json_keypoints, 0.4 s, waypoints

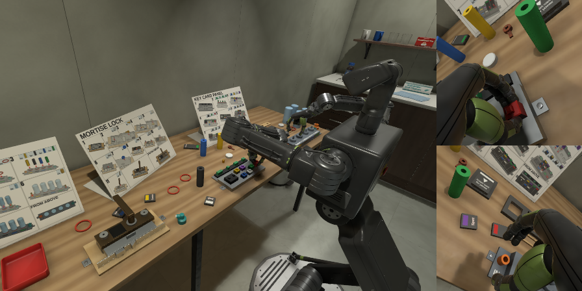R 376 -299 163, 0 1 -100, 100 0 0, 50, tips 15 14 124, 24 80 126, 6 80 125, -10 40 66, -21 39 60. L 430 -54 39, 1 -4 -100, -100 0 -1, 17, tips 15 -31 123, 24 -62 125, 7 -62 124, -10 -43 56, -22 -42 51. Base. Camera -111 830 703, 59 -64 -50, -71 -70 7
{"right": {"points": [376.3, -299.9, 283.0, 340.5, -299.0, 163.2, 410.9, -298.8, 162.8], "thumb": [15.2, 14.3, 124.4], "index": [23.9, 79.7, 125.7], "middle": [6.5, 79.8, 125.2], "ring": [-9.6, 40.0, 66.0], "little": [-21.0, 39.4, 59.7]}, "left": {"points": [429.3, -50.2, 159.1, 412.1, -54.5, 39.0, 448.7, -54.3, 39.3], "thumb": [15.3, -30.8, 123.3], "index": [23.7, -62.3, 124.7], "middle": [6.9, -62.4, 123.8], "ring": [-10.5, -43.0, 56.1], "little": [-21.9, -41.6, 50.7]}, "base": [0.0, 0.0, 0.000]}

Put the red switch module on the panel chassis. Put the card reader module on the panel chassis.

{"right": {"points": [376.4, -300.0, 282.9, 340.2, -299.0, 163.1, 411.1, -298.9, 162.7], "thumb": [15.4, 14.3, 124.4], "index": [23.5, 80.3, 125.7], "middle": [6.5, 80.3, 125.2], "ring": [-9.7, 39.9, 66.0], "little": [-20.7, 39.4, 59.7]}, "left": {"points": [429.3, -45.4, 143.2, 418.8, -52.9, 23.4, 440.6, -52.8, 23.5], "thumb": [17.6, -48.9, 117.3], "index": [22.3, -53.3, 121.9], "middle": [5.8, -54.2, 120.0], "ring": [-10.7, -43.3, 56.0], "little": [-21.5, -41.6, 50.6]}, "base": [0.0, 0.1, 0.000]}
